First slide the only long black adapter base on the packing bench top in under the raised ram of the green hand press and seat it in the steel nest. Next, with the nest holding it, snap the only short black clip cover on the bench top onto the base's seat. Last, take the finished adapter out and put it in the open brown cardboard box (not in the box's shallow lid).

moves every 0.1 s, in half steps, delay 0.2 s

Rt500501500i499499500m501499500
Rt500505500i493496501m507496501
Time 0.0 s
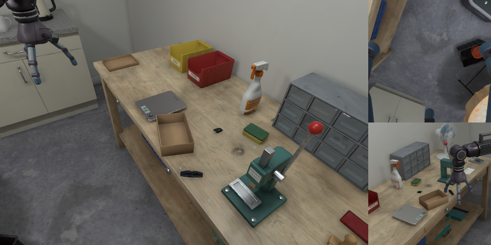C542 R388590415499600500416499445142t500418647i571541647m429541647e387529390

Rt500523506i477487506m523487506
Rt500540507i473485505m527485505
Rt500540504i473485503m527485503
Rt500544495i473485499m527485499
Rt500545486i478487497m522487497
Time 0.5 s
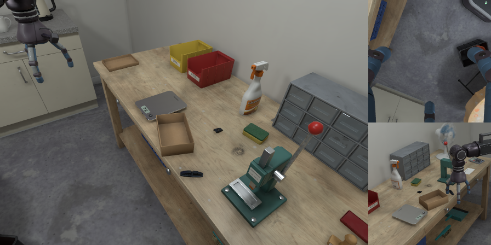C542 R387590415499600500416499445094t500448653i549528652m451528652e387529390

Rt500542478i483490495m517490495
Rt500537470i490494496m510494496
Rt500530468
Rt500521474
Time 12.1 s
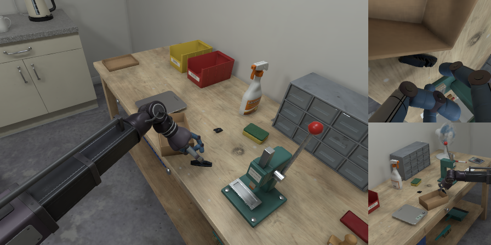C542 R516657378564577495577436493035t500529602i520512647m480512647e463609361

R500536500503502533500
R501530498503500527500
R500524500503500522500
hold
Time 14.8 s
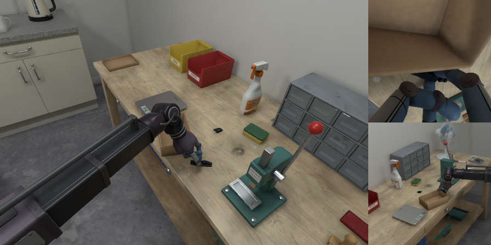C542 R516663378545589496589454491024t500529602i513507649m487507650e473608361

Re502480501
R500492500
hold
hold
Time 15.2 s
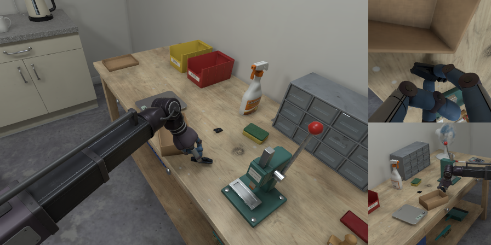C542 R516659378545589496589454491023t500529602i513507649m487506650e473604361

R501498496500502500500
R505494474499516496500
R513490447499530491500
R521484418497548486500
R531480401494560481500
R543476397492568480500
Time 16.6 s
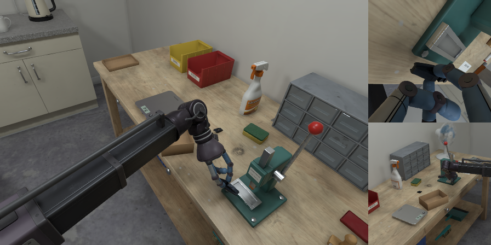C542 R539651347541577452550437441023t500529602i513507649m487506650e498604360

R549516505512506508500
R530514506
R516508504
hold
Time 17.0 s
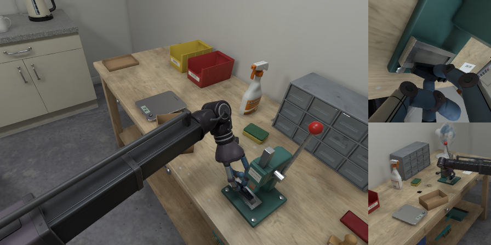C542 R549653347534581452547442434023t500529602i513507649m487506650e510603360

hold
hold
hold
R503504499503498503500
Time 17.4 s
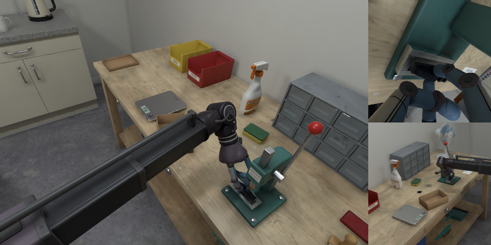C542 R550654348533582453547443433023t500529602i513507649m487506650e511604360

R506508496507498505500
R506512496510498508500
R503512497510498508500
R501510498510498508500
R501510498509500505500
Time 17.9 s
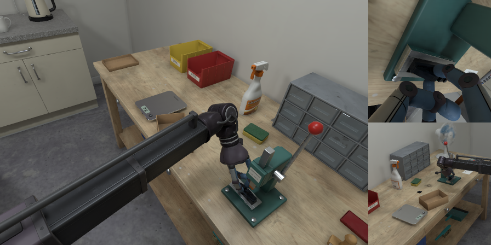C542 R551656347531584456549446432023t500529602i513507649m487506650e513604357

hold
hold
hold
hold
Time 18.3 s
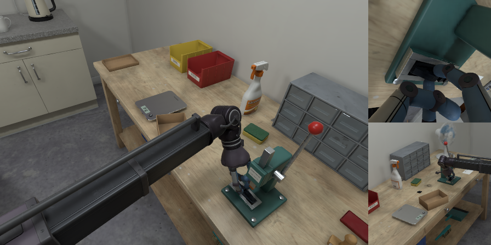C542 R551657347529587460551451429023t500529602i513507649m487506650e514604355

Ri503501500m497501500
hold
Ri502502500m498502500
Ri502502500m498502500
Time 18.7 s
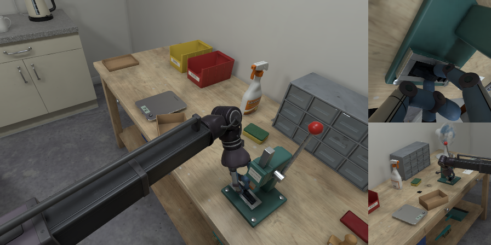C542 R551657347529587460551451429025t500529602i515508649m485507650e514604355

Ri502502500m498502500
Ri502502500m498502500
Ri502502500m498502500
Ri503502500m498502500
Rm498502500
Ri503501500m498502500
Ri503501500m498502500
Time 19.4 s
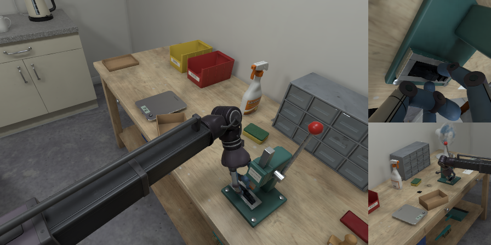C542 R551657347529587460551451429032t500529602i519511649m481511650e514604355

Rm497501500
Ri502502499m497501499
Ri502502499m497501499
R495492509493498495500i502502499m498502499
R484476520483498488500i503501499m498502499
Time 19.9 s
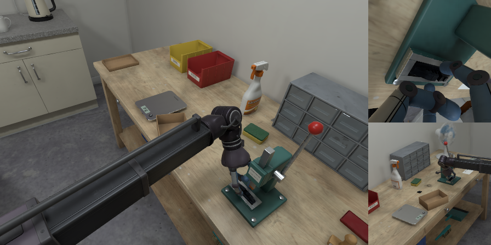C542 R551657347529587460551451429037t500529602i522513648m478512649e514604355

R472466547476492483500i503501499m498502499
R459468579478482484500i502501499m497501499
R457480603487464489500i500500499m498501499
R463494616495446496500m500500499
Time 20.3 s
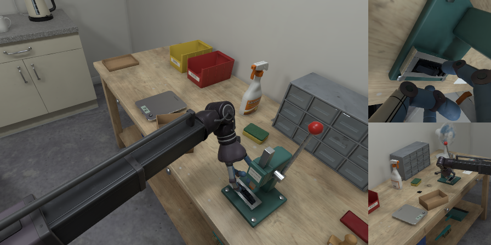C542 R548653352536581453549441436041t500529602i525514647m476514648e508604364

R473504618501432503500
R482510617504426508500
R485512614505424510500
R487514614507422511500
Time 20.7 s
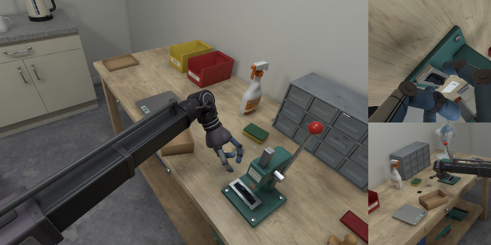C542 R544653371550580466566440456041t500529602i525514647m475514647e496604373

R487514612504422512500
R487514612504420512500
R487514612502422511500
R489512613500422511500
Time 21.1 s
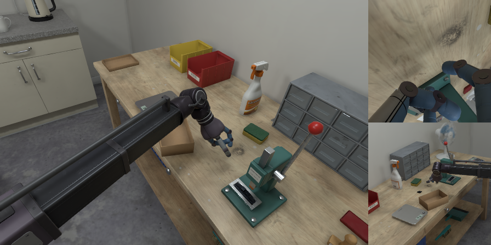C542 R542655389554584490582445486041t500529602i525514647m476514647e493604376

R489512613499422510500
R492512612499422510500
R492512605499426510500
R492510593497434509500
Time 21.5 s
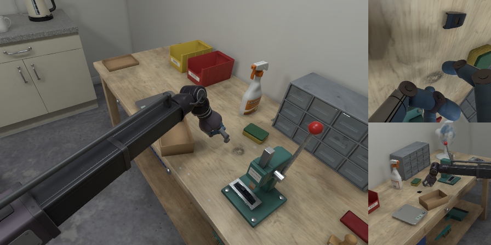C542 R540657408548587511584450522041t500529602i525514647m476514647e495604381

R494506570497450508500
R495504543
R497500520499486502500
R500500506
